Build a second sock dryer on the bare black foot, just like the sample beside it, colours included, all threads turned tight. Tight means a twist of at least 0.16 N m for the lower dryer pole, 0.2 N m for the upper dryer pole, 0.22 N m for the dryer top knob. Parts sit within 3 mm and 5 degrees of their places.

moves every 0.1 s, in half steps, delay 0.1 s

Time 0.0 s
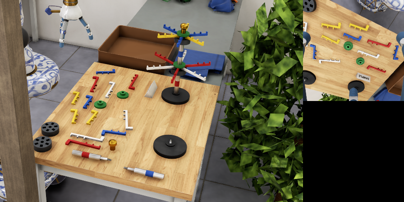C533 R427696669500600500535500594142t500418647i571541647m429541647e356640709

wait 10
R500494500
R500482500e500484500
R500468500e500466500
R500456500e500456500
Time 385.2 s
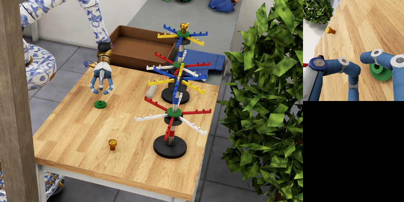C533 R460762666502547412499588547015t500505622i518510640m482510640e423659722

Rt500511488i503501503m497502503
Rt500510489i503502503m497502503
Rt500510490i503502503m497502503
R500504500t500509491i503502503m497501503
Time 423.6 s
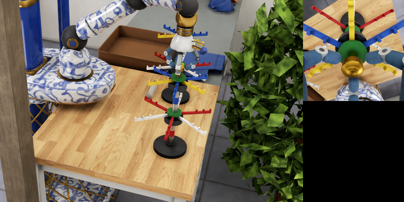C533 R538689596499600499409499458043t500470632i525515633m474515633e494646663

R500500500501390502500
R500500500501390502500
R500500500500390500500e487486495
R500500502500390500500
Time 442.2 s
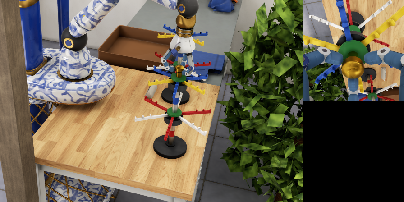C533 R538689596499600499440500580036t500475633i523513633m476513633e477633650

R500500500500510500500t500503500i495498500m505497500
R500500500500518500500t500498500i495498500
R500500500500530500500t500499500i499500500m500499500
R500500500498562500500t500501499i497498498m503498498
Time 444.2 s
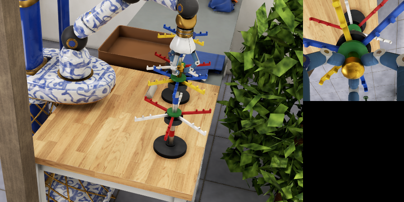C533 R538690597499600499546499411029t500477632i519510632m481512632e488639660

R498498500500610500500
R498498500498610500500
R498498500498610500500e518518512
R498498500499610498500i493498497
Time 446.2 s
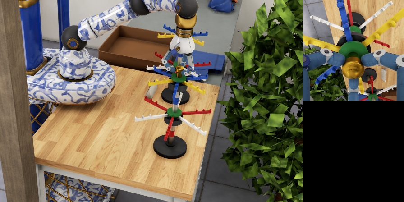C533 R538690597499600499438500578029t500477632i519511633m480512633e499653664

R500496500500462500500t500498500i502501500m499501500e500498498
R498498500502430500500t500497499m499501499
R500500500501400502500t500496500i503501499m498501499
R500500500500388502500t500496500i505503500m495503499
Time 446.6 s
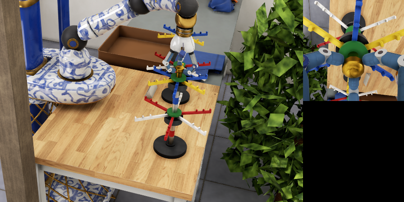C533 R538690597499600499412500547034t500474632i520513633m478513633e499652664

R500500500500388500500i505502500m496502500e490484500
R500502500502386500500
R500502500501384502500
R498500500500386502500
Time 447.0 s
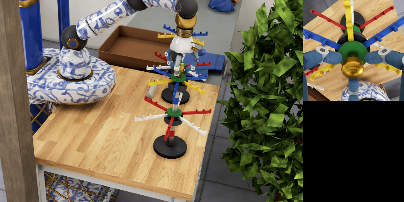C533 R538690596499600499407499463042t500471632i525515633m474515633e496648663

R500498502500386500500e486484497
R500498502502386500500
R500500500501386502500
R500500500500386502500
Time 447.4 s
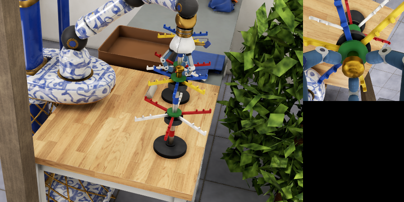C533 R538690597499600499468499405043t500471632i525515633m474515633e492644662

R500500500500386500500e487486495
R500500500502386500500
R500500500501386502500
R500500500501386502500
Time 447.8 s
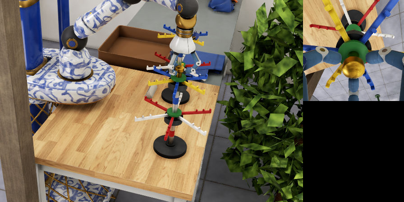C533 R538690596499600499551499414043t500471632i525515633m474515633e489640660

R500500500502386500500e486488491
R500500500502386500500
R500500502502384500500
R500498500500386500500
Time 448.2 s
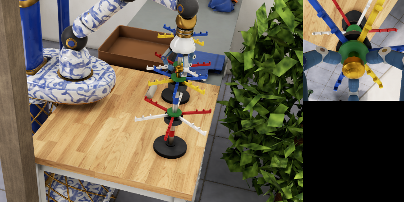C533 R538690597499600499599501483043t500471632i525515633m474515633e485637658

R500498500500386500500e488492491
R500500500501386502500
R500500502501386502500
R498500500502386500500
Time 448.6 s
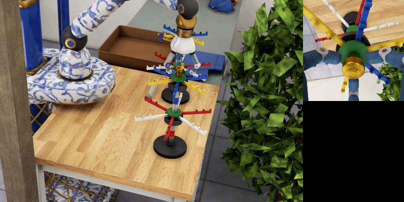C533 R538690596499600499577501564043t500471632i525515633m474515633e482635655

R500500500500388500500
R500500500500402500500e493496494
R500500502500424500500
R500500502500456500500
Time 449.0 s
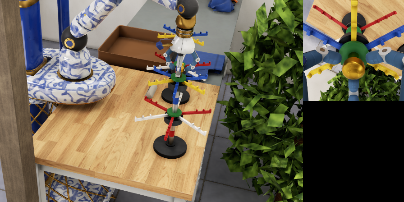C533 R538690596499600499510501600043t500471632i525515633m474515633e479634653

R500498500
hold
hold
R500500500500502500500t500504501i497498500m502498500
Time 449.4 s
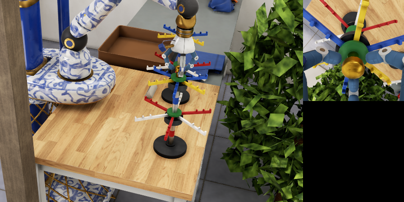C533 R538690597500600499497501600043t500471632i525515633m474515633e479634652

R500500500500504500500t500506501i495497500m504497500
R500500500500506500500t500506500
R498500500500510500500i495497500m505498500
R498500500500518500500t500498500i495497500m505498500
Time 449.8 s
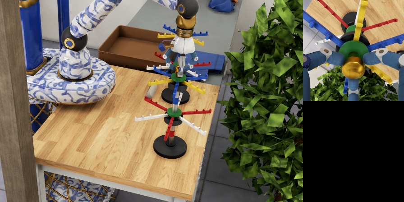C533 R538690596500600499501501600033t500476633i521512633m478513633e479634652

R500500500500530500500i495497500m504498500
R500500500500560500500t500500499i498499499m501499499
R500500500500590500500t500503498i496499497m504497497
R500502498498604500500t500505497i493498495m506495495
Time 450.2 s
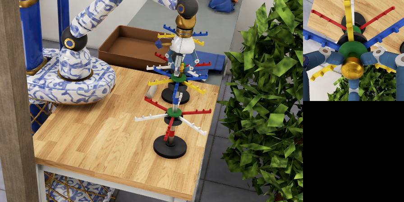C533 R538690597499600499535501594031t500475633i519510633m480513633e480634653

R500502498498608500500i493497495m507495495e517508516
R500500498498608500500t500504498m506495496
R500500498499606498500
R499498498499592498500
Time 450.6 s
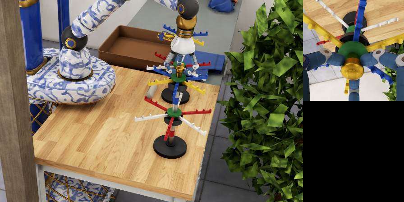C533 R539690597499600499592501539029t500476631i519509632m481513632e483636656

R499498498500572500500i494498497
R499498498500542500500
hold
hold
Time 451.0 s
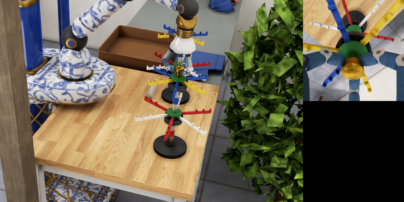C533 R539690597499600499600501496029t500476631i519509632m481513632e484637657

hold
R499502498500530500500t500507497i489495494m509492494e509506506
R497504497500560500500t500510495i485493491m514490491
R499504498500572500500
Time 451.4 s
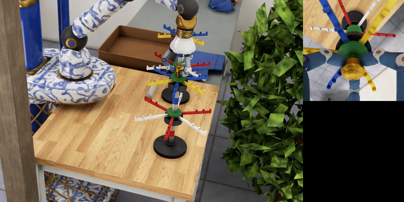C533 R539691597499600499598501480028t500477631i519509632m481513632e485637658

R499504498499572498500i485493491m513489491
R498502500499562498500i484494491
R498502500500548500500
R499502498500528500500
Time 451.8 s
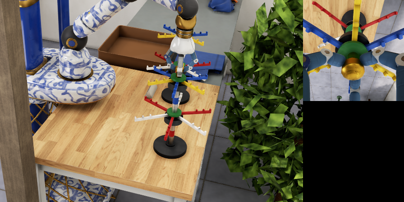C533 R539691597500600499577500436027t500478631i519508631m483513631e487638659

R498502500500510500500
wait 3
Ri483496491m511488491
hold
hold
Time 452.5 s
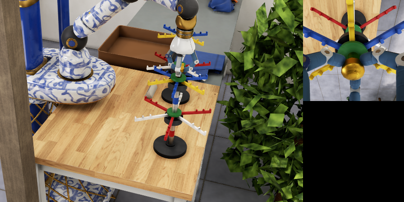C533 R539691597499600499572500430027t500478631i519508631m483513631e487639659

hold
R498504500500534500500e509510506
R498504500500564500500
R498504500500566500500
R499504498500554500500
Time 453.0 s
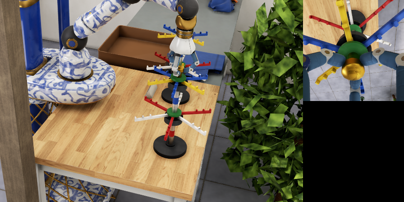C533 R539691597499600499554500416027t500478631i519508631m483513631e489640660

R498504500500532500500i482498491m510486491
hold
hold
R498504500500502500500i481500491m509484491
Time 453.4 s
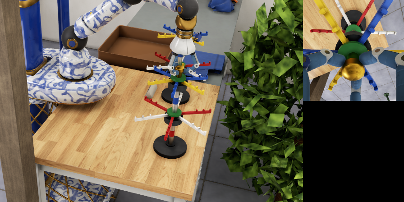C533 R538691597499600499531500405027t500478631i520507631m484515631e489641661

hold
hold
hold
R498504500500524500500
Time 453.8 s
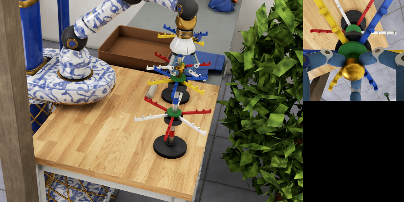C533 R539691597499600499531499405027t500478631i520507631m484514631e489641661

R498504500500544500500i480501491m508483491
R498504500500534500500
hold
Ri480502491
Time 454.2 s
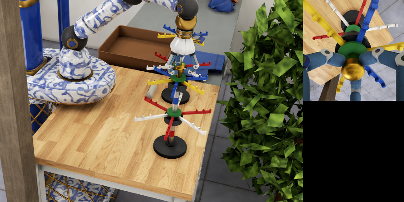C533 R539691597499600499512499401027t500478631i520507631m483514631e490641661

hold
Rt500507497i485499494m508489494
Rt500502499i495500498m503495498
Rt500499500i500500501m500500501
Rt500499500i500501500m499500500
Rt500498500i500502500m498500500
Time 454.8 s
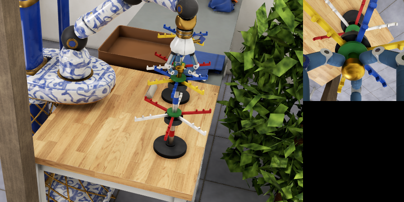C533 R538691597499600499511499401029t500477631i521506631m484515631e490641661

Rt500498500i500502500m497500500
Rt500494500i505505499m494502500
Rt500492503i508508501m491502502
Ri507508502m492501502
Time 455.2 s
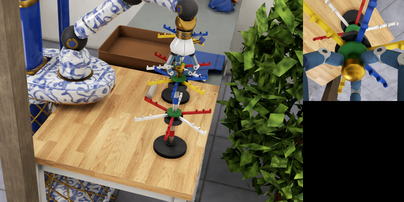C533 R538691597499600499510499401034t500474631i523509632m481516631e490642661

Ri503505502m494500502
hold
hold
R500480500t500498502i502502503m497501503
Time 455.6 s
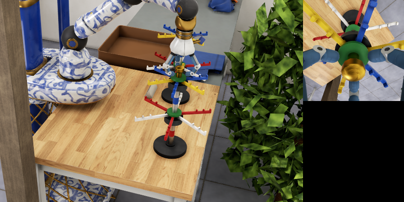C533 R538691597499600499510499401049t500467634i529516634m473517634e490641661

R500458500t500495507i507504510m492504510
R500436498t500488512i508505511m491505511e497500479
R498420500t500484510i514508509m485508509e494500472
R483420512t500486506m489506505e483486486
